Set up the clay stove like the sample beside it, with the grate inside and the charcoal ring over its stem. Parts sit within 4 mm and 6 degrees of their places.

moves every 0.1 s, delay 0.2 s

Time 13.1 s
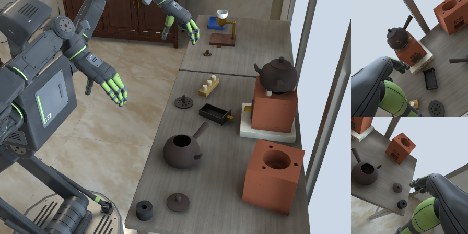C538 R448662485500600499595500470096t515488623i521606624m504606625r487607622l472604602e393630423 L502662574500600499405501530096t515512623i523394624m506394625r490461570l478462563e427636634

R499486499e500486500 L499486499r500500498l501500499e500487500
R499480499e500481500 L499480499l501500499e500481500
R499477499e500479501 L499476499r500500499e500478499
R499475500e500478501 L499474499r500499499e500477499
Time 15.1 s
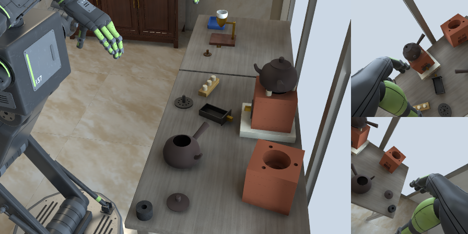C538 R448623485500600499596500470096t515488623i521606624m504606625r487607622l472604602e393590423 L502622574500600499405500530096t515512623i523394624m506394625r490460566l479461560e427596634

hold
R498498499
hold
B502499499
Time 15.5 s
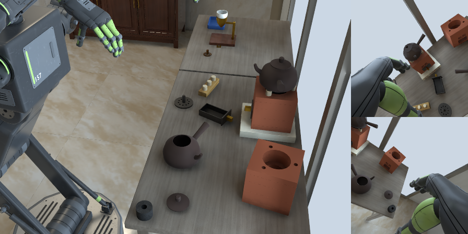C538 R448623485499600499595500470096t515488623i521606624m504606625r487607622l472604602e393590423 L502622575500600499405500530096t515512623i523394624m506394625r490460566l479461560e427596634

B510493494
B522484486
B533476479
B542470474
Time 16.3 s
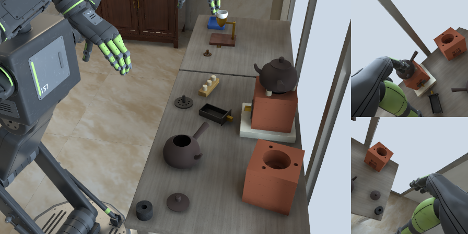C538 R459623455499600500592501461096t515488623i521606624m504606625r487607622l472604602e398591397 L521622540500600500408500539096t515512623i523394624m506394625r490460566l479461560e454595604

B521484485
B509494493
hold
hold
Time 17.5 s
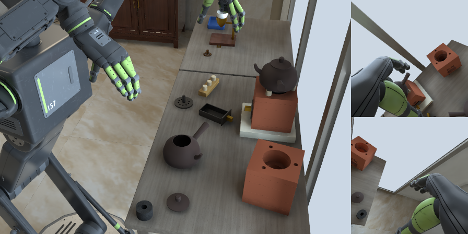C538 R464623439499600500590500456096t515488623i521606624m504606625r487607622l472604602e400590386 L531622519500600499410500544096t515512623i523394624m506394625r490460566l479461560e465596590

L502524513500499500500t500488501i500515501m500512500
L502536519500498500500i501514501m500512500
L502542524500498500500t500487500i501511500m500512500
R498499500 L502545527500498500500t500488500i500511500m500512500
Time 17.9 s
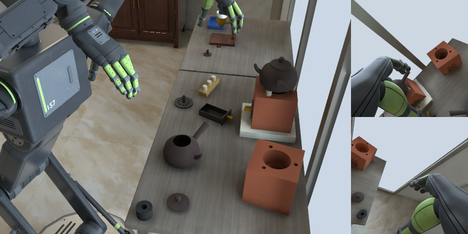C538 R464623439499600499590500456096t515488623i521606624m504606625r487607622l472604602e400591386 L531629524500600499410501543085t515504624i523406626m506402625r490460566l479461560e465602596

L501546527500498500500t500487500i500511500m500512500
L501547526500498500500t500487500i500511500m500512500
L500547525501498500500t500489500i500512500m500512500
L499546524501498500500t500490500i500512500m501512500
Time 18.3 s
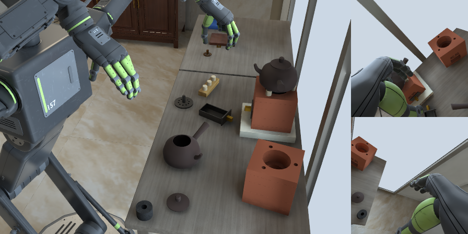C538 R464623439499600499590500456096t515488623i521606624m504606625r487607622l472604602e400591386 L533650536500600499408501540056t515489624i524419626m506417625r490460566l479461560e464623606

L499545522501498500500t500491500i500506500m501507500e505593500
L497545522t500496500i500504500m500505500e497594491
L492546526501498500500t500497500m500503500e483580489
L487544529t500499500i500502500m500501500e471565491
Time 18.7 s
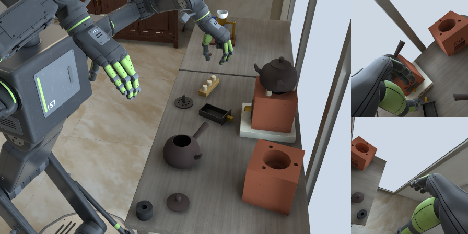C538 R464623439499600499590500456096t515488623i521606624m504606625r487607622l472604602e400591386 L534671547500600499407501537032t515477624i524431626m507430625r490460566l479461560e465661607

L482542532501498500500t500492498i499505498m500504498r500500498l500500499e463553492
L479539534501498500500t500498499i500501499m500502499r500500499l500501500
L478538535501498500500t500499500i500499500m500500501
L478537534t500502501m500499501r500500501l500500501
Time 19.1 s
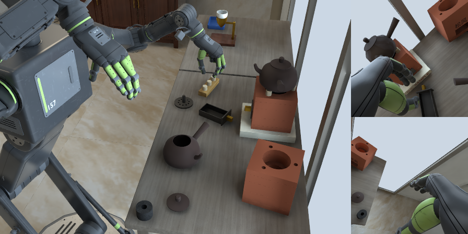C538 R464622439499600499590500456096t515488623i521606624m504606625r487607622l472604602e400591386 L528690560500600499406501534023t515472624i523435625m506433624r490460565l479461559e450686603

L477536534501498500500
L476535534
L476534534500499501500
L476533534500499501500
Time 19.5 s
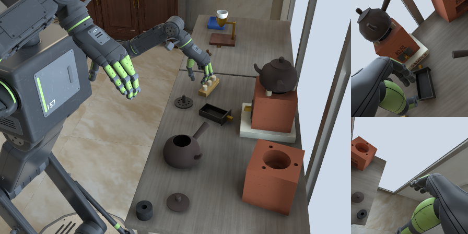C538 R464623439499600499590500456096t515488623i521606624m504606625r487607622l472604602e400591386 L518707575501600500405501532025t515473624i524433625m506433625r490460566l478461560e430697598

L477532532
L484529521501499500500
L492524510
L497514503
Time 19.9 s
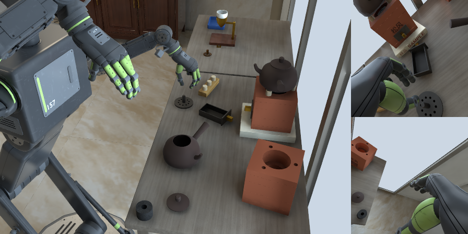C538 R464622439499600499590500456096t515488623i521606624m504606625r487607622l472604602e400591386 L508722589500600499405500531025t515474624i524433625m506433625r490460566l478461560e416701594

L499504500500500500500
hold
hold
hold
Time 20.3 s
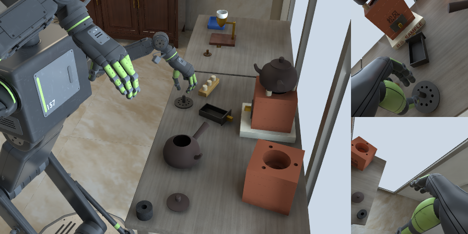C538 R464622439499600499590500456096t515488623i521606624m504606625r487607622l472604602e400591386 L507727591500600500405500530025t515474624i524433625m506433625r490460566l478461560e414702593

hold
hold
L500497498
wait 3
L499507501
L500515502500499500500
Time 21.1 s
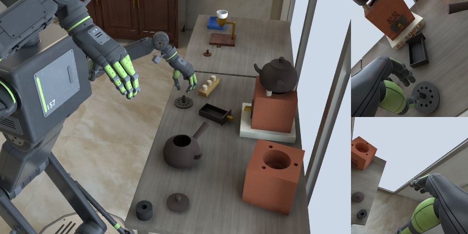C538 R464622439499600499590500456096t515488623i521606624m504606625r487607622l472604602e400591386 L507727591500600500405500530025t515474624i524433625m506433625r490460566l478461560e414702593

L500521502
L500523501
L500521500
L499515500
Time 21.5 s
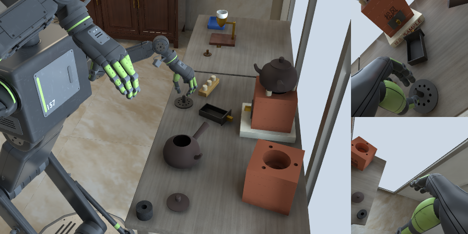C538 R464622439499600499590500456096t515488623i521606624m504606625r487607622l472604602e400590386 L508734592500600500404500529025t515474624i524433625m506433625r490460566l478461560e413703590

L499507499
hold
hold
hold
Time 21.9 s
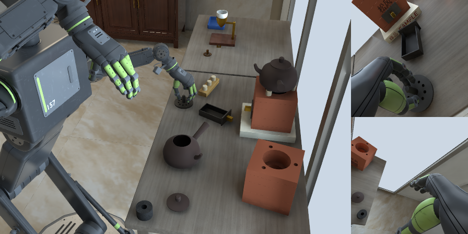C538 R464622439499600499590500456096t515488623i521606624m504606625r487607622l472604602e400591386 L508740592500600500404500529025t515473624i524433625m506433625r490460566l478461560e413704589

Lt500495500i500504500m500505500
hold
Lt500495500i500505500m500505500
Lt500496500i500505500m500505500
Lt500496500i500505500m500505500
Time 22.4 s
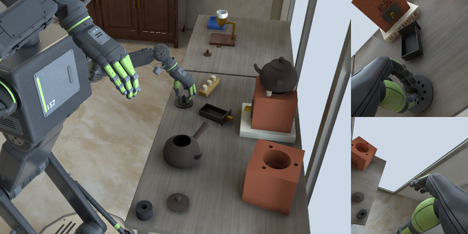C538 R464622439499600499590500456096t515488623i521606624m504606625r487607622l472604602e400590386 L508740592500600500404500529016t515469624i524437625m506438625r490460566l478461560e413704589

Lt500496500i500505500m500505500
Lt500499500i500501500m500501500
Lt501491497i499503499m500503498r500500498l500500498
Lt501484494i499506497m499507496r500500497l501500497
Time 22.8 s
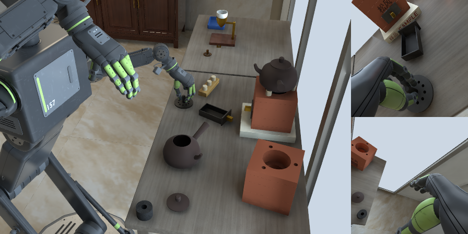C538 R464622439499600499590500456096t515488623i521606624m504606625r487607622l472604602e400590386 L508740592500600500404500529009t515467625i524443625m506442626r490460566l478461560e413704589

Lt502480492i499508496m499509495
Lt501483493i499506497m499510495r500500497l501499497
Lt500486495i499504499r500500497
Lt500490496i499501500m500509496l501500498
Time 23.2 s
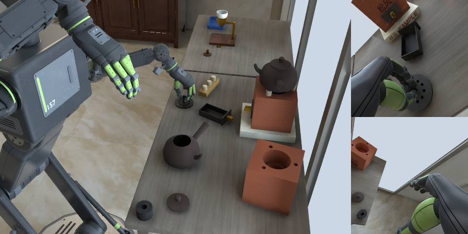C538 R464622439499600499590500456096t515488623i521606624m504606625r487607622l472604602e400590386 L508740592500600500404500529004t516463623i523446623m506442625r490460563l479461557e413704589

Lt500490497r500500497l500500498
L500492500l500500498
L500480500r500499497l500500498
L502473495t499488496i500503499l500499498
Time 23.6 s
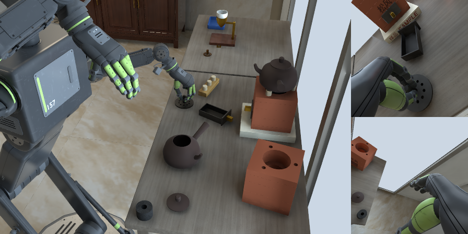C538 R464622439499600499590500456096t515488623i521606624m504606625r487607622l472604602e400591386 L508739592500600500404500529005t516463623i523446624m506442625r490460560l479460554e413704589

L507473486r500499498l500499498
L514476475500501500500t499486495i499504499m499511496r500499498
L521479464500503500500t500484494i499504499m499512495l500499499
L525480457500503500500t500483493i499505498m499512494r499499499
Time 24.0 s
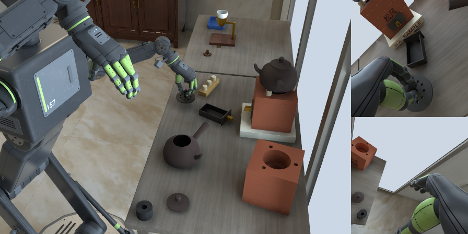C538 R464622439499600499590500456096t515488623i521606624m504606625r487607622l472604602e400591386 L511729586500600500405500530004t516463623i523446624m506442625r490459557l478459552e417703592

L526480455500503500500t500482493i499506498m500513493r499498499
L525479454500503500500
L525479454500503499500e542499495
L525479454499503499500
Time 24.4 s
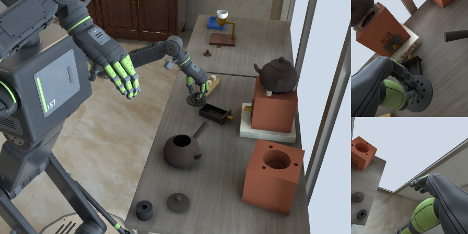C538 R464623439499600499590500456096t515488623i521606624m504606625r487607622l472604602e400591386 L522721567499600500406499534003t516462623i523447624m506442625r490457556l478458551e433702593

L524479454499503500500t499484494i499504499
L524478455500503500500
L523478455500503499500t499485494i499503498m499512494
L523477454500503499500t498485495i499503498m499511495
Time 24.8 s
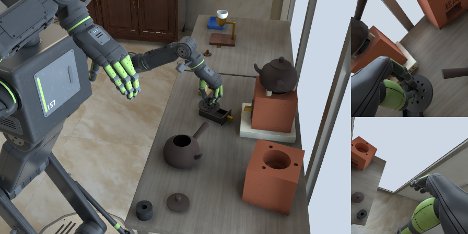C538 R464623439499600499590500456096t515488623i521606624m504606625r487607622l472604602e400591386 L534713548499600500408499539003t516463623i523447624m506442625r490457556l478458551e454699589

L522476454t498486495i499502499
L522476454499502499500i499503499m500512494
L521477452499503499500t499485495
L521478452500503499500
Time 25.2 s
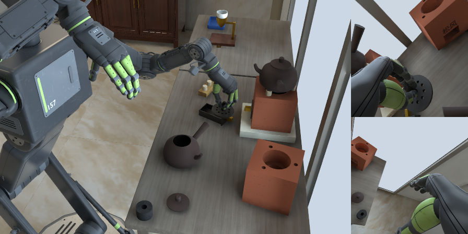C538 R464623439499600499590500456096t515488623i521606624m504606625r487607622l472604602e400590386 L544704528499600500409499542004t515463624i523446624m505442626r490457556l478458551e473695578

L522480452500503499500
L523483452499503499500t498487495m500511495
L523485452499503499500
L523487451500503498500t498488496i500502500m500510495
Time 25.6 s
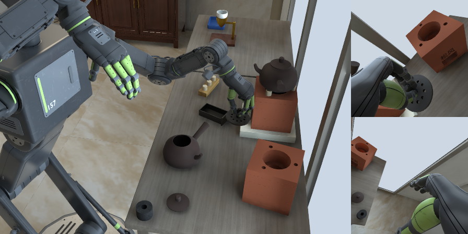C538 R464623439499600499590500456096t515488623i521606624m504606625r487607622l472604602e400590386 L555697507499600500411499546004t515463624i523447624m506442626r490457556l478458551e487690561

L524489451500503498500t498489496i500501500
L524491451500503499500
L525492451499503499500t499490497m499510495
L524493454499503499500t499491497i500499500
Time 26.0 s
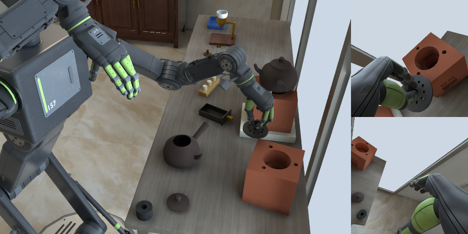C538 R464623439499600499590500456096t515488623i521606624m504606625r487607622l472604602e400590386 L566693486499600501413499550004t515463624i523447624m507441626r490457556l478458551e496682542

L522495458499503499500
L516500468t499492497m499509495
L509508481499502499500i500501500m499510495
L504510492t499491497m499511495
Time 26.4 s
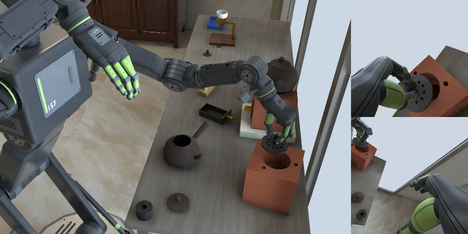C538 R464623439499600499590500456096t515488623i521606624m504606625r487607622l472604602e400590386 L576693468499600500415499553005t515463624i523446624m506441626r490457556l478458551e499670525

L501505498t500488496i499502499m499512494
Lt500487496
L498498501500500499500i500502499m500513494
Lt499486495i500503499
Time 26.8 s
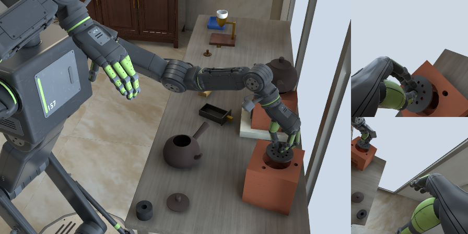C538 R464623439499600499590500456096t515488623i521606624m504606625r487607622l472604602e400590386 L577696466500600500416500554004t515463624i523446624m505442626r490457556l478458551e499670523

hold
L499501501m499512494
L498507502t499487496i499501500m499511495
L497512502t499488496
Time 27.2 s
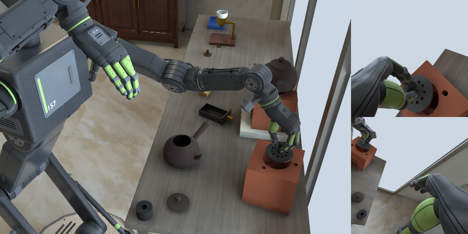C538 R464623439499600499590500456096t515488623i521606624m504606625r487607622l472604602e400590386 L577696466500600500416500554004t515463624i523447624m507442626r490457556l478458551e499671523

L497512502t499489496
L497512502t499490497m499511495
L498513501t498491497i500501500m499510495
L498514500
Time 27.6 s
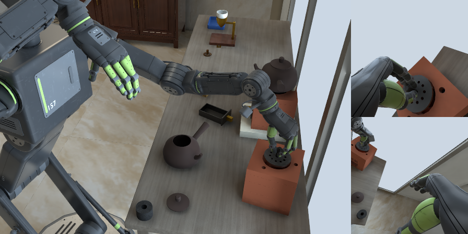C538 R464623439499600499590500456096t515488623i521606624m504606625r487607622l472604602e400590386 L577702467500600500416500554005t515464624i523446625m506442626r490457556l478458551e498674524

L499514500t498492497i501500500m500509495
L499514500m500509496
L498514500t498493498i500499500m500508496
L498514501t499491498m500509496
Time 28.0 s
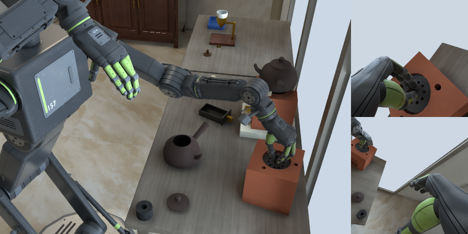C538 R464623439499600499590500456096t515488623i521606624m504606625r487607622l472604602e400590386 L577710467500600500416500554005t515464624i524446625m506442626r490457556l478458551e497677524

L499513501t499490497i499500500m500510495
L499509500
L498503500t499491497m499509496
Lt499492497m499508496
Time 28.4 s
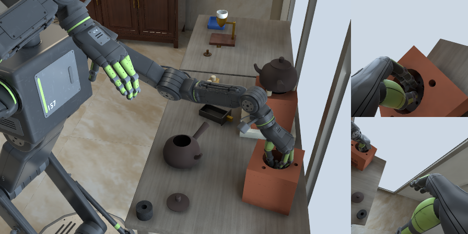C538 R464623439499600499590500456096t515488623i521606624m504606625r487607622l472604602e400590386 L577716467500600500416500554006t515465625i523445625m507442626r490457556l478458551e495679524

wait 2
Lt499496499m500504498
Lt500499500i500499500m500500501
Lt500502500i500498500m500498500
Lt500504500i500495500m500496500
Lt500507500i500492500m500494499r500501502l500501501
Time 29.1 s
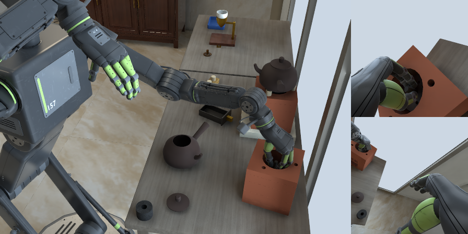C538 R464623439499600499590500456096t515488623i521606624m504606625r487607622l472604602e400590386 L576716467501600500416501554007t515465624i523445625m507441626r490457556l478458551e495679524

Lm500493499r501504503l500500503
L500500500t500502500m500493500r500501505l500501504
Li501498500m500493500r500501503l501503504
L502493500m500492501r500499505l501502505
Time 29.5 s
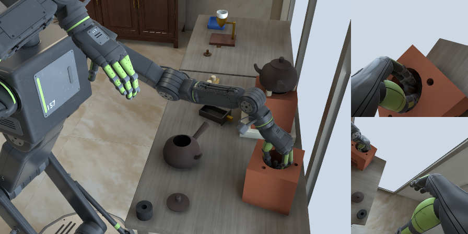C538 R463622439500600499590500456096t515488623i521606624m504606625r487607622l472604602e400590386 L576716467501600500416501554019t515472624i523437625m506439624r490460558l478459553e495680524

L502481500
L500470499m500492502r500499503
L496465500r500500502l500500502
L487469501m500503500
